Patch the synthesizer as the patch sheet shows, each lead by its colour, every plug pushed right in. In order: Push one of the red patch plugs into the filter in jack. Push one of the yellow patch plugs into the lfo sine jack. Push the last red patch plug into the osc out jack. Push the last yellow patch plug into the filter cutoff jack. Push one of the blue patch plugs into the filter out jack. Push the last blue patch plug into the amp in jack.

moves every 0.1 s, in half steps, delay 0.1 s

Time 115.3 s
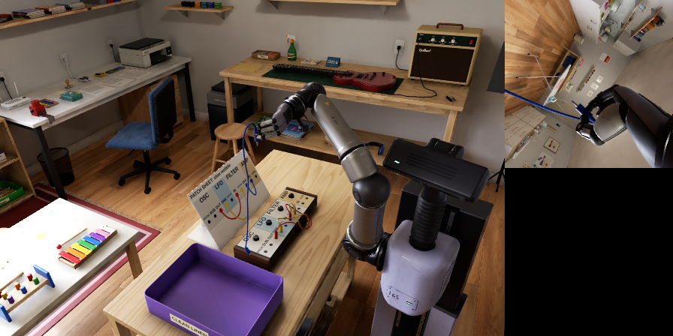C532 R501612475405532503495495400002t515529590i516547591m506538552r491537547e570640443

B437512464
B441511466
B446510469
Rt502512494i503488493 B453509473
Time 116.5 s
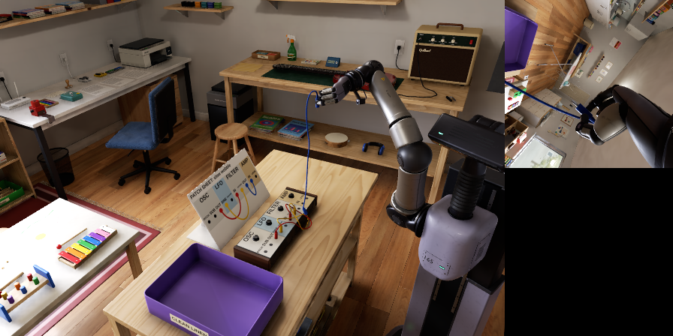C532 R544612524408532521476495403002t516529590i515547592m506538552r491537547e610640483

B471466457
B464460448
B460455442
B458453438
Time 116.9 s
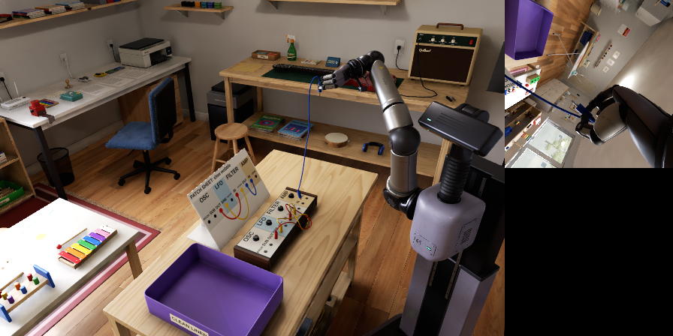C532 R553612561412532534463495407002t516529590i515547592m506538552r491537547e611640507

B457452437
B458453438
B461456442
B466461449
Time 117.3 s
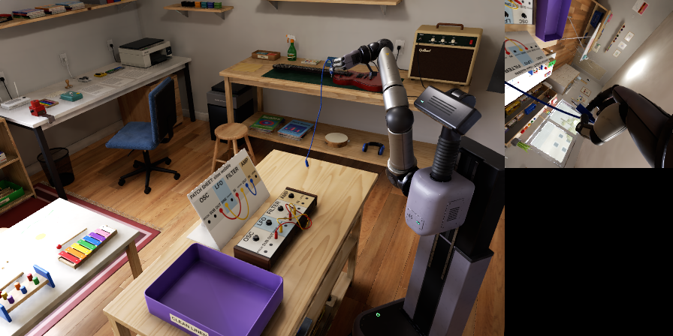C532 R573612608419532550446495416002t516529590i515547592m506538552r491537547e620640543

B471467457
B478474467
B486483479
B495493491
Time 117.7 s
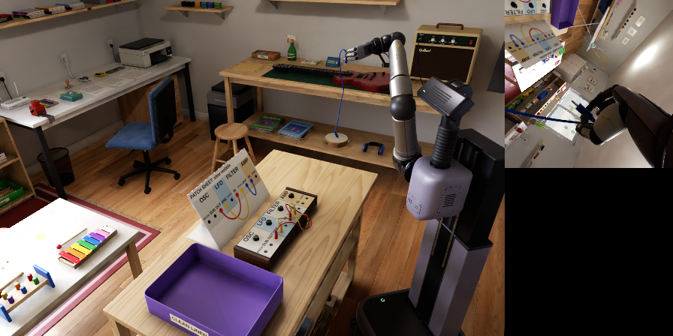C532 R591612635426532559437494423002t516529590i515547592m506538552r491537547e630640567

hold
hold
hold
hold
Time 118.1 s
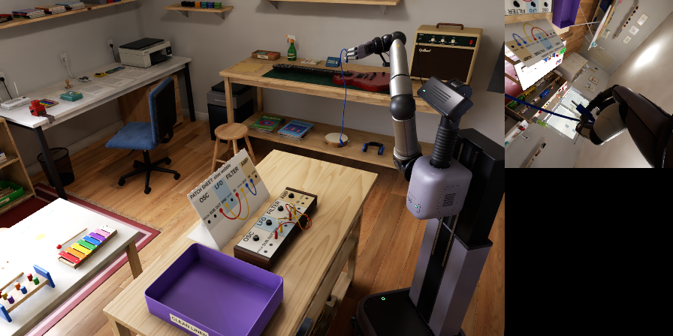C532 R590612635426532560436495423002t516529590i515547592m506538552r491537547e631640570

hold
hold
hold
hold
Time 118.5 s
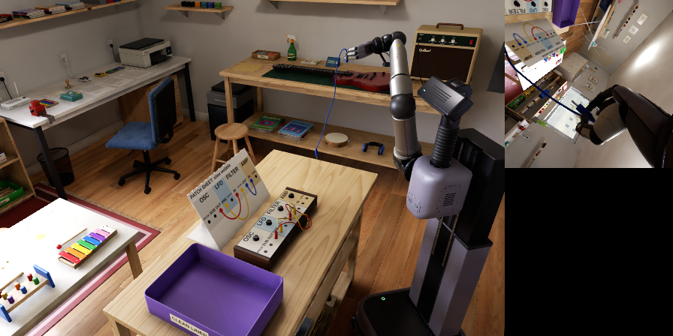C532 R591612636426532559436495423002t516529590i515547592m506538552r491537547e631640570

hold
hold
hold
hold
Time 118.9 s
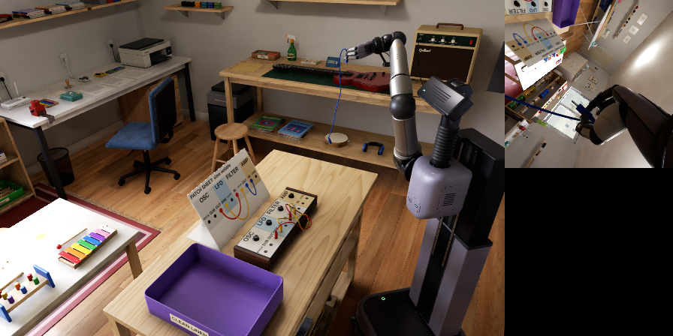C532 R591612636426532560436495423002t516529590i515547592m506538552r491537547e631640570

hold
hold
Rt501512493
hold
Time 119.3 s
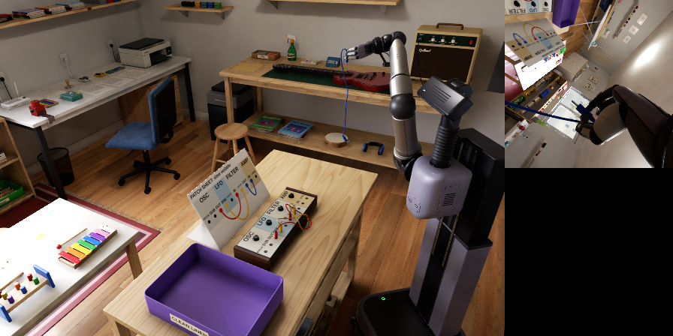C532 R591612636426532560436495423002t516529590i515547592m506538552r491537547e631640570

hold
hold
hold
hold
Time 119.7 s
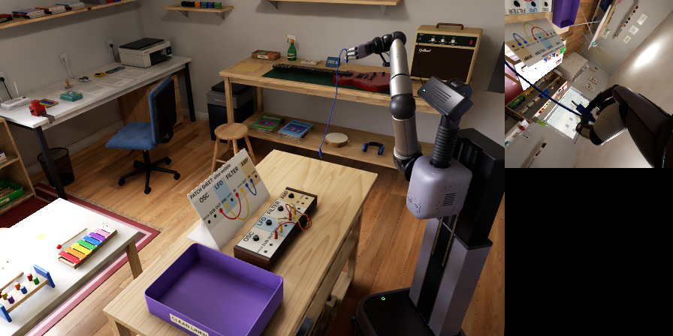C532 R591612636426532560436495423002t516529590i515547592m506538552r491537547e631640570

hold
hold
hold
hold
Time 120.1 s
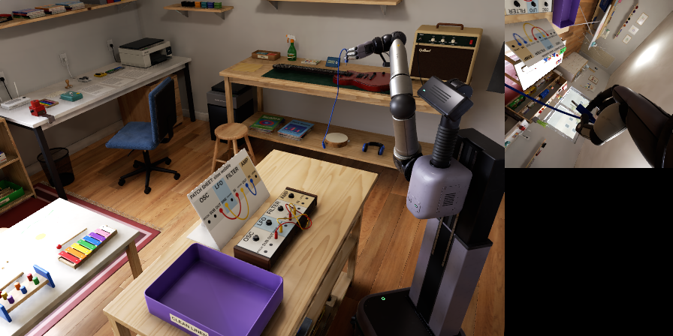C532 R591612636426532560436495423002t516529590i515547592m506538552r491537547e631640570

hold
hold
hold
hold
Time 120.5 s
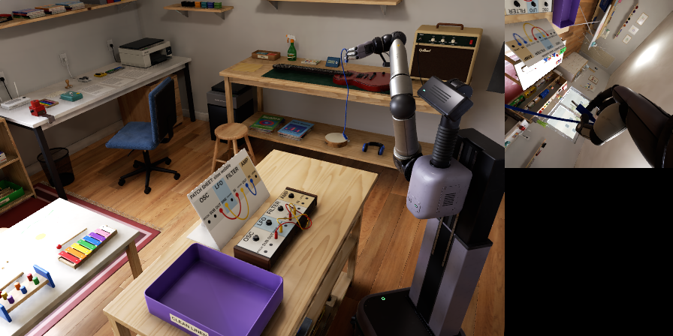C532 R591612636426532560436495423002t516529590i515547592m506538552r491537547e631640570

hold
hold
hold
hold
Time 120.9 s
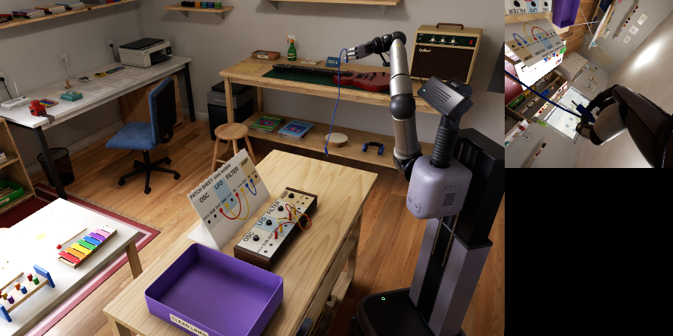C532 R591612636426532560436495423002t516529590i515547592m506538552r491537547e631640570

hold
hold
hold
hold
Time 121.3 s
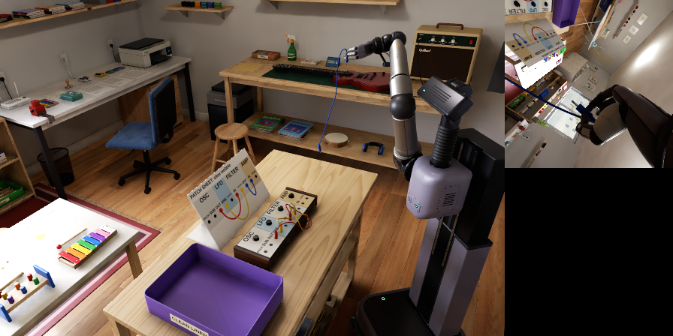C532 R591612636426532560436495423002t516529590i515547592m506538552r491537547e631640570

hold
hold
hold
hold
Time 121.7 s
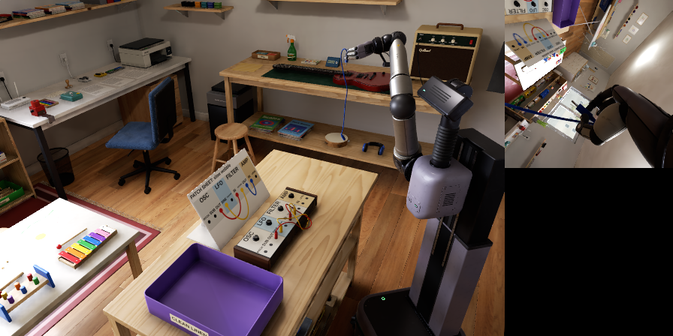C532 R591612636426532560436495423002t516529590i515547592m506538552r491537547e631640570

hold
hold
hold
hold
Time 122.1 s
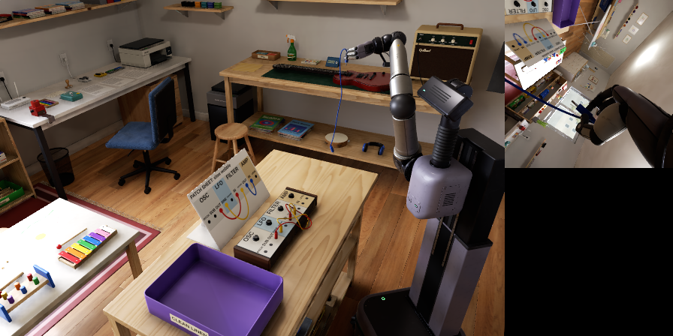C532 R591612636426532560436495423002t516529590i515547592m506538552r491537547e631640570

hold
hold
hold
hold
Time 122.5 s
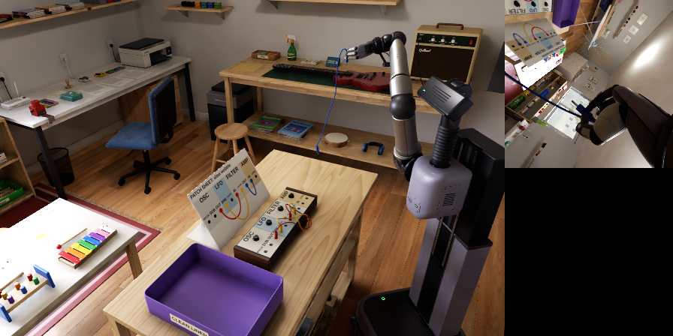C532 R591612636426532560436495423002t516529590i515547592m506538552r491537547e631640570

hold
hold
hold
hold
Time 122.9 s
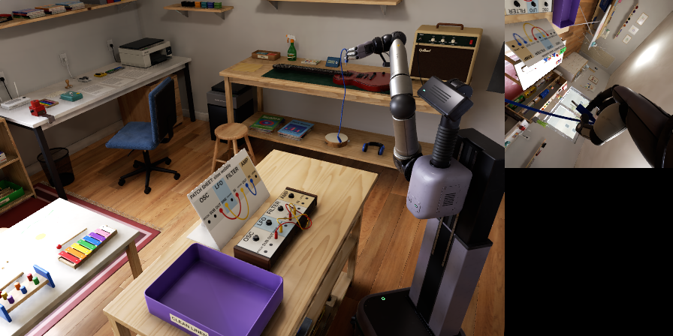C532 R591612636426532560436495423002t516529590i515547592m506538552r491537547e631640570

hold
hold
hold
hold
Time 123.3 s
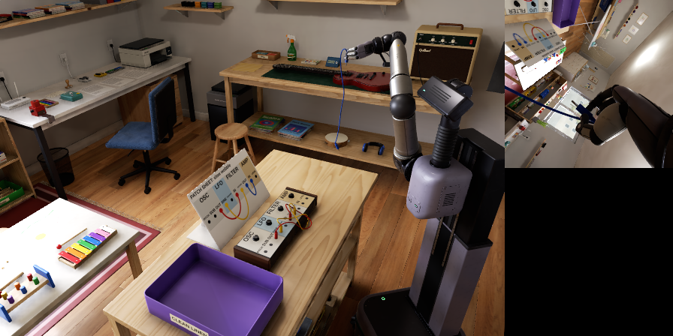C532 R591612636426532560436495423002t516529590i515547592m506538552r491537547e631640570

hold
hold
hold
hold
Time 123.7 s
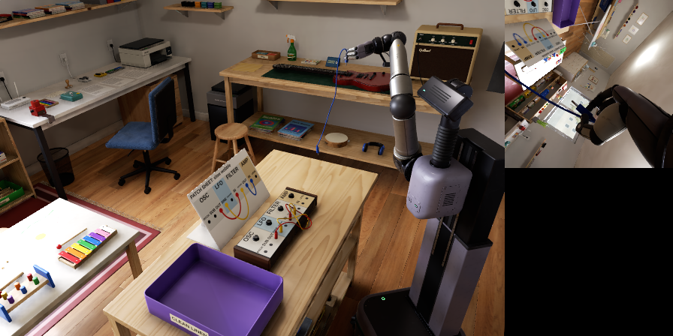C532 R591612636426532560436495423002t516529590i515547592m506538552r491537547e631640570

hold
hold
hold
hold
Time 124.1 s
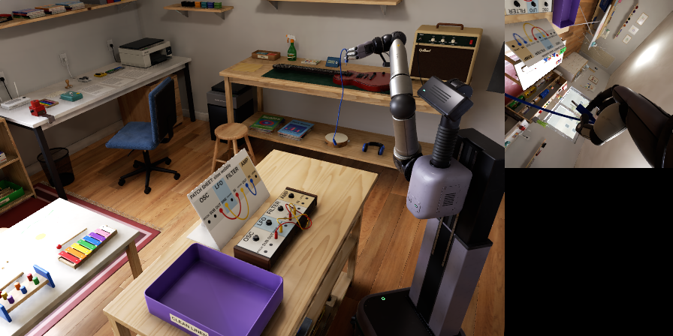C532 R591612636426532560436495423002t516529590i515547592m506538552r491537547e631640570

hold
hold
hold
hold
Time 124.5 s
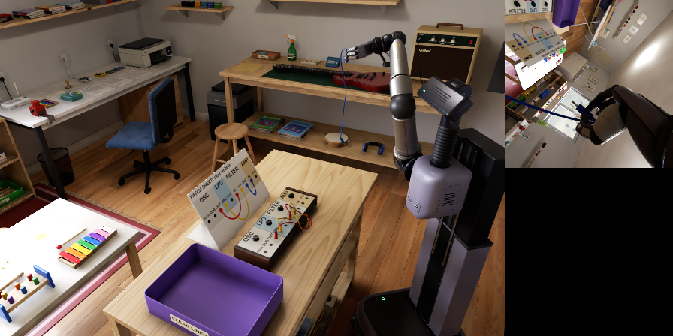C532 R591612636426532560436495423002t516529590i515547592m506538552r491537547e631640570

Rt500512494i503488492
hold
hold
hold
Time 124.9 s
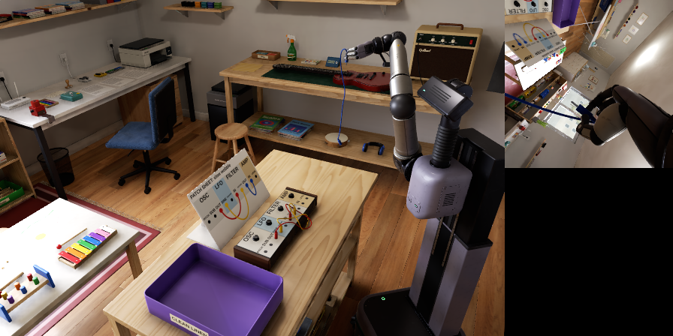C532 R591612636426532560436495423002t514529590i515547591m506538552r491537547e631640570

hold
hold
hold
hold
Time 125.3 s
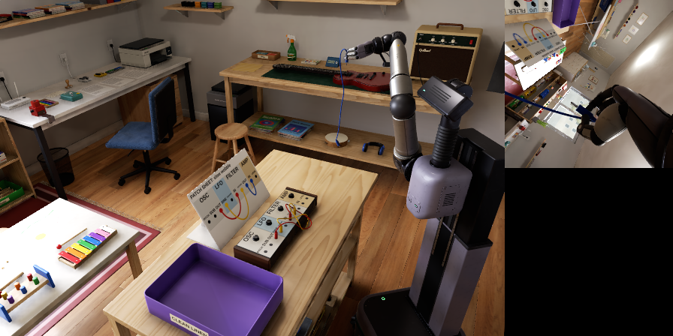C532 R591612636426532560436495423002t514529590i515547591m506538552r491537547e631640570

hold
hold
hold
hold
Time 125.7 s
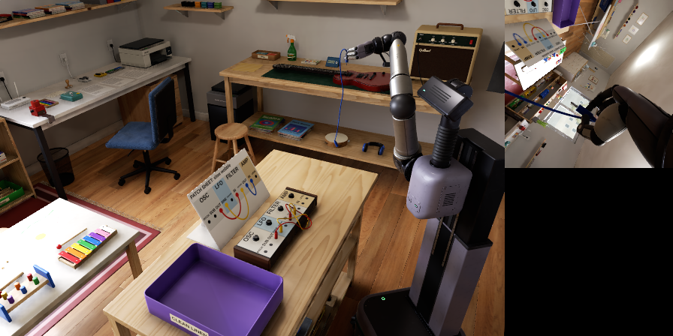C532 R591612636426532560436495423002t514529590i515547591m506538552r491537547e631640570

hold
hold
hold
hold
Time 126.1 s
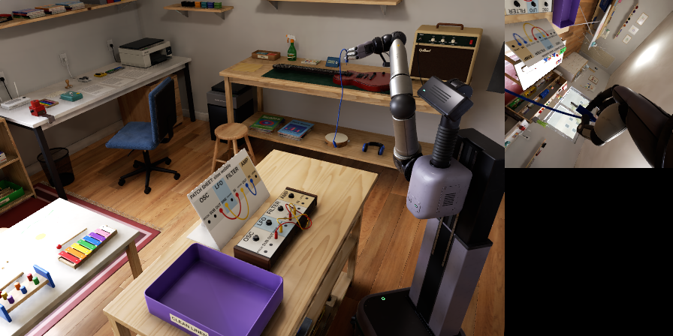C532 R591612636426532560436495423002t514529590i515547591m506538552r491537547e631640570

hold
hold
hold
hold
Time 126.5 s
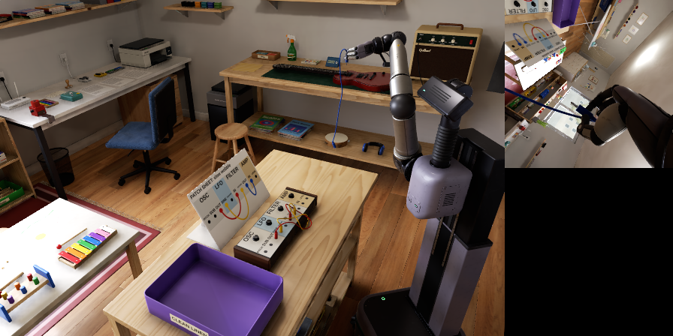C532 R591612636426532560436495423002t514529590i515547591m506538552r491537547e631640570

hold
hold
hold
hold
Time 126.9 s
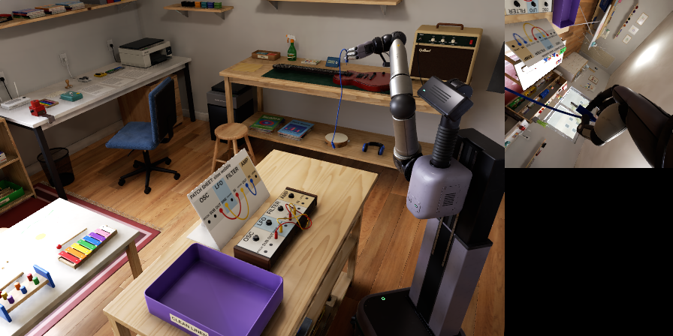C532 R591612636426532560436495423002t514529590i515547591m506538552r491537547e631640570

Rt503512494
hold
hold
hold
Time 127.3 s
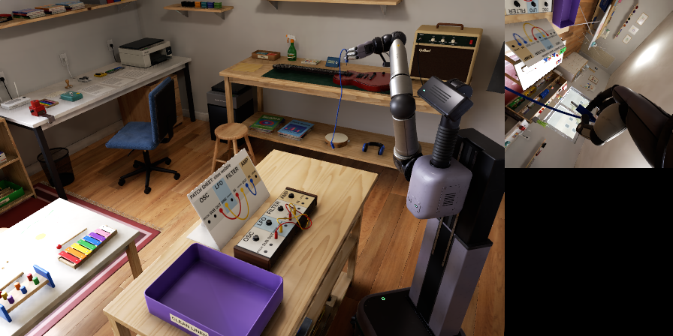C532 R591612636426532560436495423002t515529590i515547591m506538552r491537547e631640570

hold
hold
hold
hold
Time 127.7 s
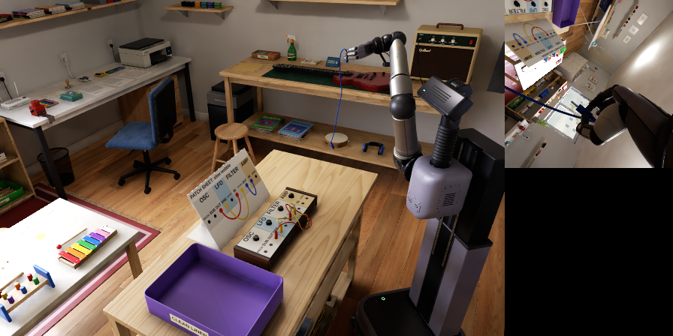C532 R591612636426532560436495423002t515529590i515547591m506538552r491537547e631640570

hold
hold
hold
hold
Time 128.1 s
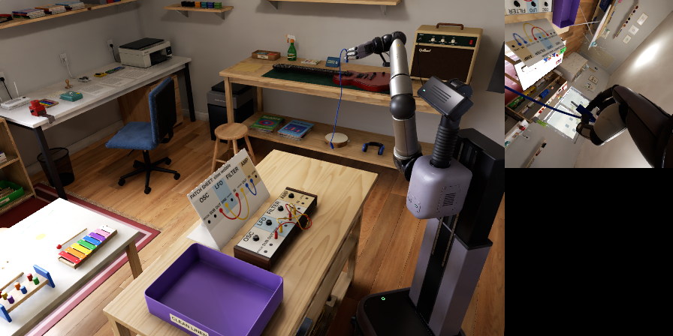C532 R591612636426532560436495423002t515529590i515547591m506538552r491537547e631640570

hold
hold
hold
hold
R497510500500498500500
